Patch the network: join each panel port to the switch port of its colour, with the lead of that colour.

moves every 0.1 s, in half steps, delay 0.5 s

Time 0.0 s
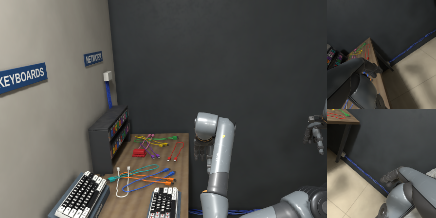C514 R659619541500600500501500600096t517487622i529606624m506607625r482607621e745591501 L541617509500600500498500400096t517513622i529394623m506393625r482393621e535630420

hold
R500496500 L500496500
R500488500e500488500 L500486500e500488500
R500474500e500474500 L500474500e500474500
R500462498e500462500 L500462498e500462500
R500452498e500456500 L502452498e500456502
R500446500e498452500 L502446500e499450504
R500450500e500452500 L500450500e500452502
R500456500e500456500 L500456500e500456500
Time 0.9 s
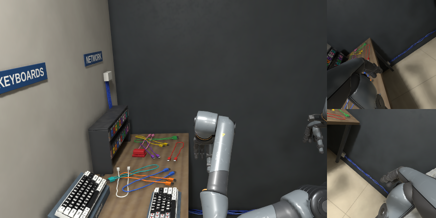C514 R659618542500600500501500600096t517487622i529606624m506607625r482607621e745590501 L541616509500600499498499400096t517513622i529394623m506393625r482393621e535629420

R500458500e500458500 L500460500e500458498
R500458500e500458500 L500460500e500458500
R500458500e500458500 L500458500e500458500
R502458500e500458500 L500458500e500458500
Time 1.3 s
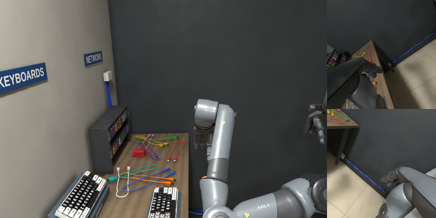C514 R659608541500600500501500600096t517487622i529606624m506607625r482607621e745581501 L541606509500600500498500400096t517513622i529394623m506393625r482393621e534620420

R502460500e502458500 L500458500e500458500
R500456500e500456500 L500456500e500456500
R500456500e500456500 L500456500e500456500
R500456498e500458500 L500456498e500458500
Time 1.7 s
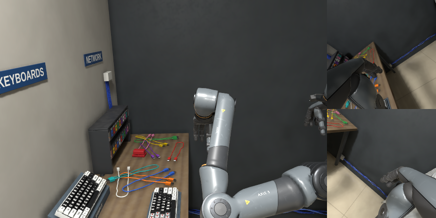C514 R659597541500600500501500600096t517487622i529606624m506607625r482607621e745571501 L541595509500600499498499400096t517513622i529394623m506393625r482393621e534610420

R500458500e500458500 L500458498e500458500
R500464500e500460500 L500464500e501462496
R500476500e502468500 L500476500e503470494
hold
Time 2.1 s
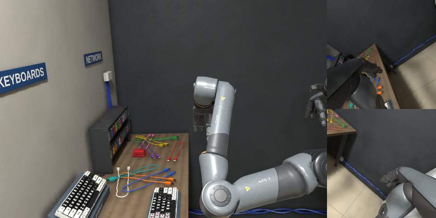C514 R659588542500600500501500600096t517487622i529606624m506607625r482607621e745562501 L541586509500600499498499400096t517513622i529394623m506393625r482393621e534601420

hold
hold
hold
hold
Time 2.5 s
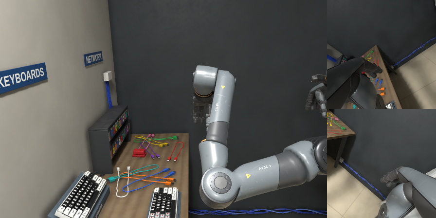C514 R659579541500600500501500600096t517487622i529606623m506607625r482607621e745553501 L541578509500600499498499400096t517513622i529394623m506393625r482393621e534592420

hold
L502500500
L505502505500502500500
L510506510498504500500e499502508
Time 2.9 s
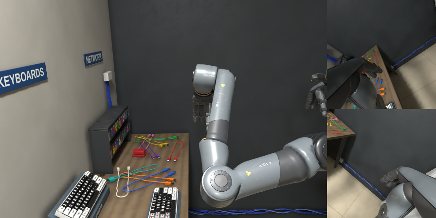C514 R659579542500600500501500600096t517487622i529606623m506607625r482607621e745551501 L541577508500600499498499400096t517513622i529394623m506393625r482393621e535591419

L517510517496506499500e497504516
L522516522496508499500e498504524
L528518525496510499500e497504526
L535522529494514499500e498508534
L541524532494516501500e498504536
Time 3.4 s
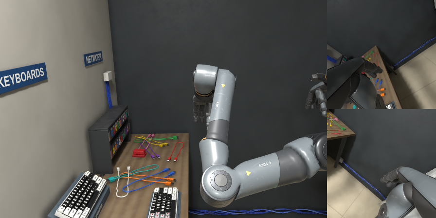C514 R659579542500600500501500600096t517487622i529606623m506607625r482607621e745551501 L541578509500600499497499400096t517513622i529394623m506393625r482393621e535590420

L547526535493516503500e498502542
L552528536491518503500e499502549
L556528537491520503500e501502551
L560528537491520504500e501496551
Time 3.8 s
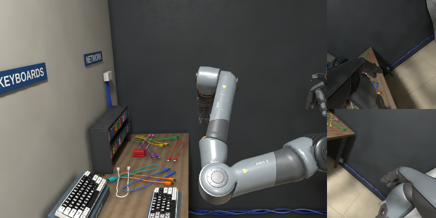C514 R659579542500600500501500600096t517487622i529606623m506607625r482607621e745551501 L547581514501600496491496401096t517513622i529394623m506393625r482393621e534591424

L563530534491520506500e503492553
L563530532490520510500e504490556
L564528528490522510500e506488556
L564528526490522512500e507484554
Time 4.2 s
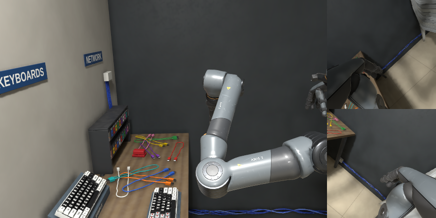C514 R659579542500600500501500600096t517487622i529606623m506607625r482607621e745551501 L557587521498599489478489403096t517513622i529394623m506393625r482393621e534592433

L559530521489520514500e507480550
L554528518489520516500e508476548
L548528515491518519500e508472544
L541528511491518519500e511470543
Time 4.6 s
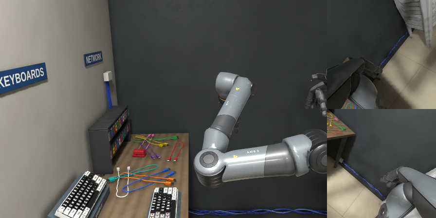C514 R659579542500600500501500600096t517487622i529606623m506607625r482607621e745551501 L568593527491598483466481408096t517513622i529394623m506393625r482393621e534590445

L535526506491516519500e511468539
L526524505490514521500e510466532
Re500498500 L518522503492512521500e509462528
Re500506500 L510522500492510521500e508460522
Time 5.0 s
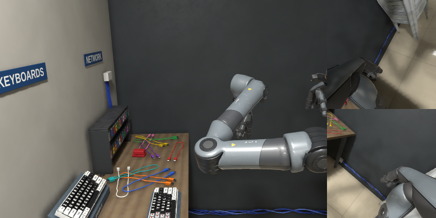C514 R659579542500600500501500600096t517487622i529606623m506607625r482607621e745551501 L582600532474594477454467418096t517513622i529394623m506393625r482393621e536585456

Re500508500 L502520498492508521500e509464520
L498514500492506521500e507462516
L492514499494504519500e510466514
L489512496495504517500e507468507
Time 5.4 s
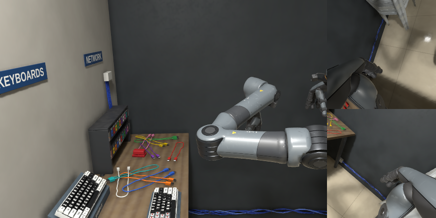C514 R659579542500600500501500600096t517487622i529606624m506607625r482607621e745551501 L587604534459588474451455425096t517513622i529394623m506393625r482393621e538578465

L487510496495504517500e505470505
L485508495495502515500e507470505
L485506495496500513500e506474503
L482504497496500511500e504478501
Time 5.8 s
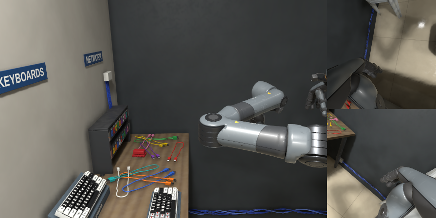C514 R659579542500600500501500600096t517487622i529606623m506607625r482607621e745551501 L588609534442577471456442432096t517513622i529394623m506393625r482393621e540570470

L484502497496500511500e502484500
L487502496498500510500e504486501
L491502496499500506500e502488498
L492500497499500504500e502490498
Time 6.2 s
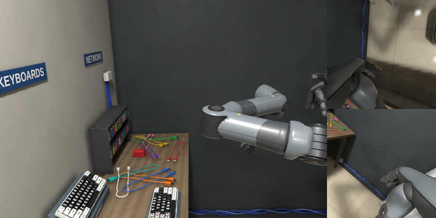C514 R659579542500600500501500600096t517487622i529606623m506607625r482607621e745551501 L584610533433568470462434435096t517513622i529394623m506393625r482393621e541563471

hold
L498500500
hold
hold
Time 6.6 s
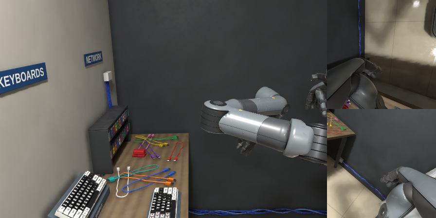C514 R659579542500600500501500600096t517487622i529606623m506607625r482607621e745551501 L581611532428562468468430436096t517513622i529394623m506393625r482393621e542559471

hold
B504500497
B513500490
B525500481
L503502509498500502500 B536499471
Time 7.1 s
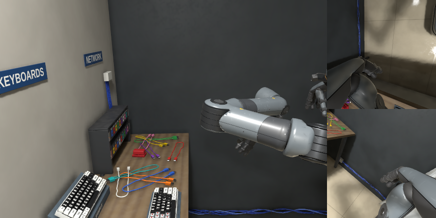C514 R659579542500600500501500600096t517487622i529606623m506607625r482607621e745552501 L580611532427561468469429437096t517513622i529394623m506393625r482393621e542558471

R504506511 B546498463
B554498458
R506500501 B560498456
L502500500 B564497453
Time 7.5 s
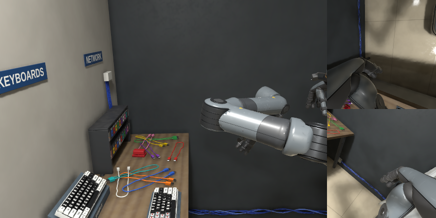C514 R660578543500600500502500600096t517487622i529606623m506607625r482607621e746552503 L581611534427561469468430437096t517513622i529394623m506393625r482393621e543558474

B565497450
B564497452
B562497455
B557497458
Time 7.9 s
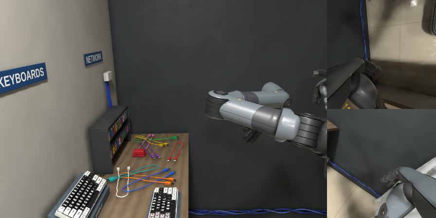C514 R677579565500600500514500599096t517487622i529606623m506607625r482607621e755552512 L597611565423560477461429441096t517513622i529394623m506393625r482393621e551558505

B549498464
B540499472
B529499479
R495496495 B518499486
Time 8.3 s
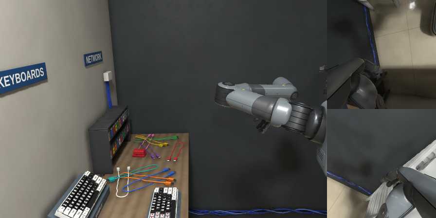C514 R701579589500600500528500596096t517487622i529606623m506607625r482607621e771552525 L622611601421560489453429448096t517513622i529394623m506393625r482393621e567558548

R493496495 L495496493 B508499495
B503500504
R497498495 B504500510
B508500515
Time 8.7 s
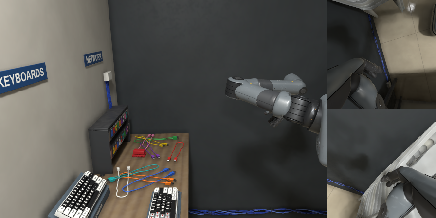C514 R720579604500600499538501592096t517487622i529606623m506607625r482607621e784552533 L643611625420560497448428453096t517513622i529394623m506393625r482393621e584558579

B511500521
R501504506 L501504504 B515500527
B519500534
L496500499 B522500539
